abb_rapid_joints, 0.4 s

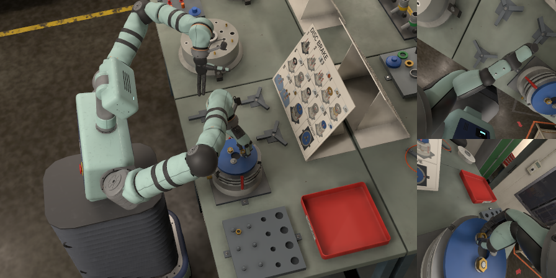R joints 134 49 -104 105 -124 122 -84, 498 -129 1033, 0 1 -100, 44 -90 -1, 11, tips 13 27 104, 18 50 105, 3 51 105. L joints 113 78 -74 109 -71 100 -69, 419 113 1112, -21 -89 -41, 9 -44 89, 71, tips 101 -4 42, 19 -89 104, 4 -85 108. Torso joints 181. Base. Camera 246 -1159 2545, 8 59 -80, 97 -23 -7
T_ROB_R: MoveAbsJ [134.2,49.0,-103.7,105.2,-124.2,121.7,-83.9], vmax, fine, tool0;
T_ROB_R: g_MoveTo 10.8;
T_ROB_R: Set_thumb [13.1,27.4,103.9];
T_ROB_R: Set_index [17.8,50.3,104.8];
T_ROB_R: Set_middle [3.2,51.2,105.1];
T_ROB_L: MoveAbsJ [113.3,78.2,-74.3,108.5,-71.1,99.7,-69.2], vmax, fine, tool0;
T_ROB_L: g_MoveTo 71.2;
T_ROB_L: Set_thumb [100.8,-3.6,42.3];
T_ROB_L: Set_index [19.2,-89.4,104.0];
T_ROB_L: Set_middle [3.9,-85.4,107.8];
Set_torso [180.9];
Set_base [0.0,0.0,0.0];

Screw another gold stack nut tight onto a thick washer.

T_ROB_R: MoveAbsJ [131.5,39.9,-107.5,82.4,-115.9,145.1,-65.2], vmax, fine, tool0;
T_ROB_R: g_MoveTo 0.0;
T_ROB_R: Set_thumb [13.3,38.7,100.5];
T_ROB_R: Set_index [17.2,43.8,102.3];
T_ROB_R: Set_middle [4.1,45.2,103.0];
T_ROB_L: MoveAbsJ [113.4,78.4,-74.1,108.7,-71.0,99.8,-69.0], vmax, fine, tool0;
T_ROB_L: g_MoveTo 71.5;
T_ROB_L: Set_thumb [101.0,-3.7,42.1];
T_ROB_L: Set_index [19.1,-89.9,104.0];
T_ROB_L: Set_middle [3.8,-86.2,107.1];
Set_torso [180.0];
Set_base [0.1,-0.1,0.0];
